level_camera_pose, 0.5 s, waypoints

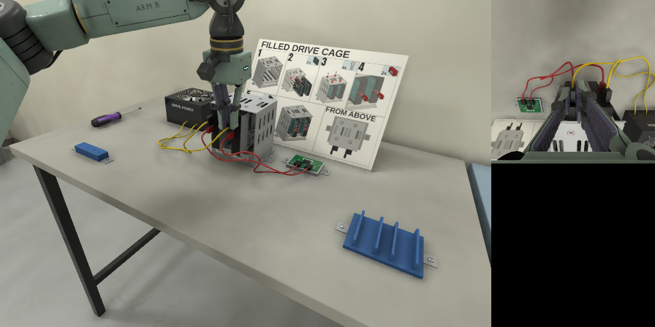R -25 234 580, 5 100 7, -87 1 50, 8. Base. Camera 368, 2 51 86, 100 -4 0
R494558395505600507413501550008 B500500500

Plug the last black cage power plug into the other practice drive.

R494558395505600508413500550018
